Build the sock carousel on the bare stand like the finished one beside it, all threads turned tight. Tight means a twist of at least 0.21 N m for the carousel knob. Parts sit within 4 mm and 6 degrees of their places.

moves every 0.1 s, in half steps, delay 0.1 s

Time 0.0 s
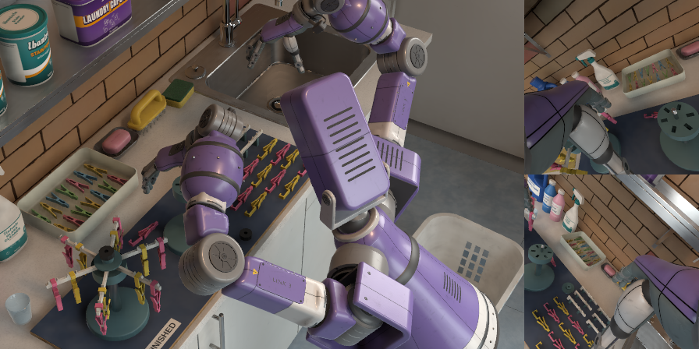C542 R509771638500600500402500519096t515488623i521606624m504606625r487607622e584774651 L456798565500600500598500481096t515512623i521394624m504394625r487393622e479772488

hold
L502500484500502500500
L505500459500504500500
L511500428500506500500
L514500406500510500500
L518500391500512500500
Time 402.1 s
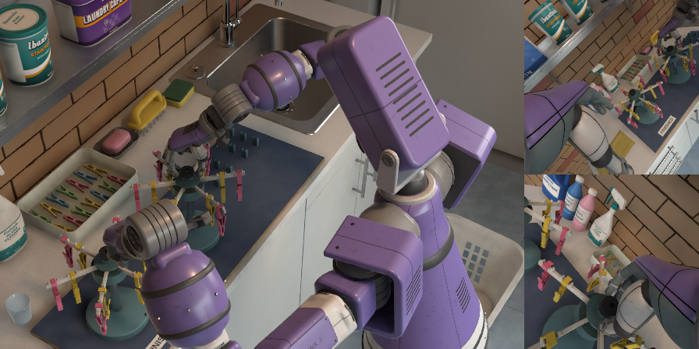C542 R459812592500600500401500517040t514519624i524574625m505574626r490542560e548754627 L450756471500600500562500422090t515506624i523401625m506401625r490460566e495765418

R500480500
R500460500r500500503
R507444502
R517438504
R541442512e539468513
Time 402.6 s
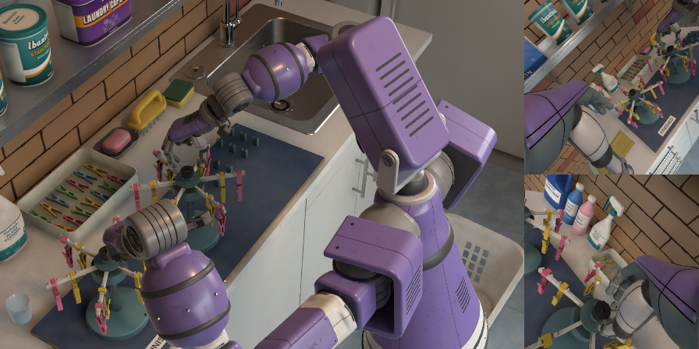C542 R460802593500600500401500516041t515519624i524575625m506574626r490541566e550750627 L450756471500600500562500422090t515506624i523401625m506401625r490460566e495765418

R563452521
R578458526
R584462526
R575466523
R564470520
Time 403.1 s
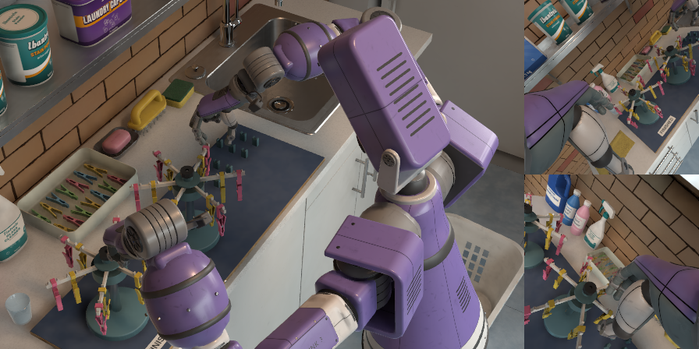C542 R479790598500600500401500516041t515519624i524575625m506574626r490541566e568746634 L450756471500600500562500422090t515506624i523401625m506401625r490460566e495764418

R549478515
R534486510
R515494505
hold
hold
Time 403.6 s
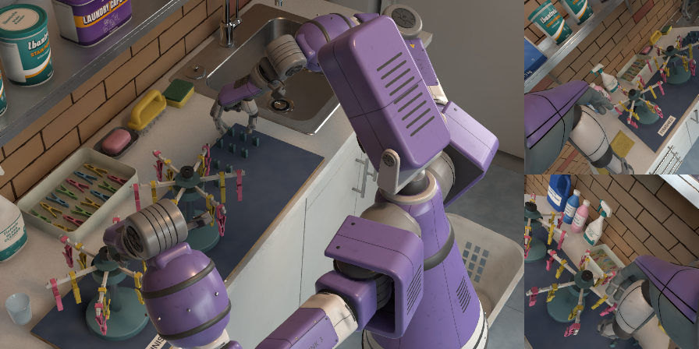C542 R487787601500600500401500516041t515519624i524575625m506574626r490541566e576746636 L450756471500600500562500422090t515506624i523401625m506401625r490460566e495764418

hold
hold
hold
hold
hold
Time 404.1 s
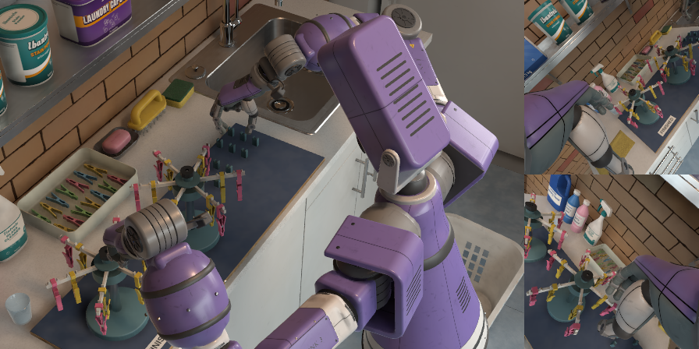C542 R487787601500600500401500516041t515519624i524575625m506574626r490541566e575746636 L450756471500600500562500422090t515506624i523401625m506401625r490460566e495764418

hold
hold
hold
hold
hold
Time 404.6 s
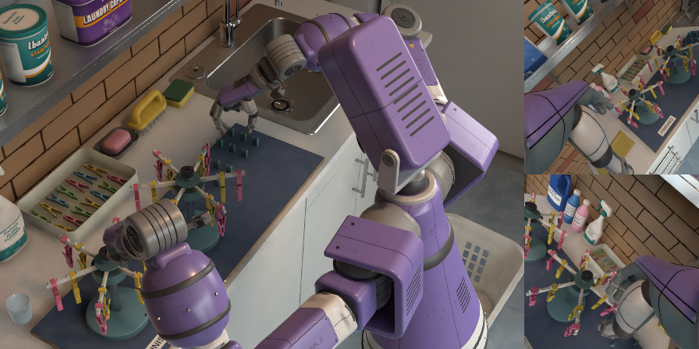C542 R487787601500600500401500516041t515519624i524575625m506574626r490541566e575746636 L450756471500600500562500422090t515506624i523401625m506401625r490460566e495764418

done
